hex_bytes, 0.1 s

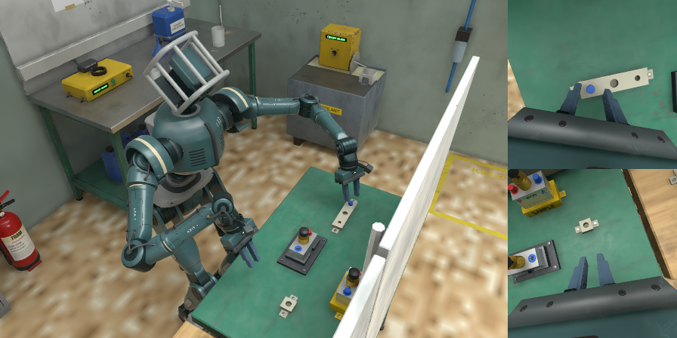R -31 1011 808, 39 87 -30, -61 0 -79, 18. L 347 1092 1177, 16 96 -24, -83 0 -56, 40. Base. Camera 2007, -2 63 78, 100 3 0

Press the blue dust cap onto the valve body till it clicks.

800800800800800800D4E7FA7FF813800800800A20800800800
